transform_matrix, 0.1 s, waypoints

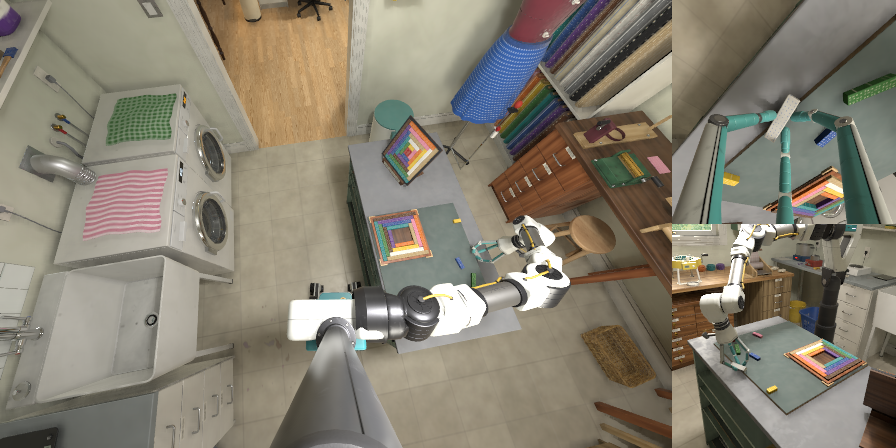R 295 -736 31, 0 29 -96, -42 87 26, 22, tips 0 -20 199, 14 10 198, -12 10 199. Base. Camera 31 -16 1164, 36 0 -93, -1 -100 -1
matrix: -0.906 -0.423 -0.004 0.295 -0.406 0.868 0.286 -0.736 -0.117 0.261 -0.958 0.031; gripper: 0.022; thumb: 0.000 -0.020 0.199; index: 0.014 0.010 0.198; middle: -0.012 0.010 0.199
base: 0.000 0.000 0.000

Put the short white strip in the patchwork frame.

matrix: -0.903 -0.429 -0.002 0.300 -0.411 0.865 0.287 -0.720 -0.122 0.260 -0.958 0.058; gripper: 0.007; thumb: 0.000 -0.013 0.197; index: 0.009 0.005 0.196; middle: -0.007 0.005 0.197
base: 0.000 0.000 0.001
